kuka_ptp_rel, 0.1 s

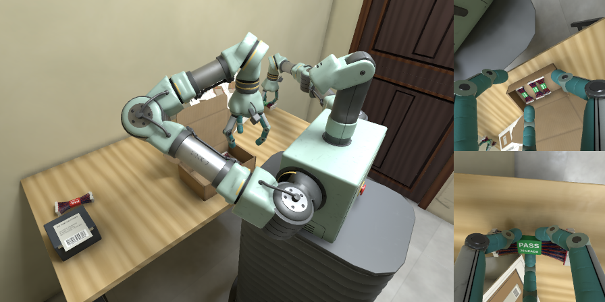R joints 89 54 -96 32 -111 94 -13, 556 -635 51, 12 -1 -99, -78 61 -11, 29, tips 0 -21 145, 18 7 144, -23 15 147. L joints 109 14 -52 124 -105 144 145, 256 59 327, 0 0 -100, 21 98 0, 69, tips 0 43 146, 37 -21 146, -37 -21 146. Torso joints 286. Base. Camera -79 595 773, 47 -63 -62, -80 -60 1

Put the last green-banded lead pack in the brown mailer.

R: PTP_REL {A1 1.91, A2 2.66, A3 -0.90, A4 7.36, A5 -1.79, A6 2.23, A7 4.31}
R: GRIP(14.7)
L: PTP_REL {A1 -0.01, A2 0.04, A3 -0.03, A4 -0.01, A5 -0.01, A6 -0.01, A7 -0.06}
L: GRIP(69.5)
